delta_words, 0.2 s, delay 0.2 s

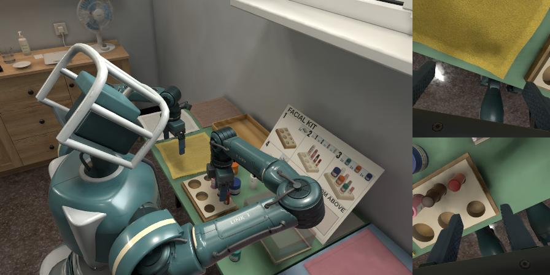R 51 696 664, -1 100 0, 21 0 -98, 48. L -122 698 919, 0 100 0, 58 0 -82, 110. Base. Camera 823, 0 59 81, 100 -1 0

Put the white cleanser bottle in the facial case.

R right 11 down 6 near 56 ccw 16 open 1 L right 0 B500500500
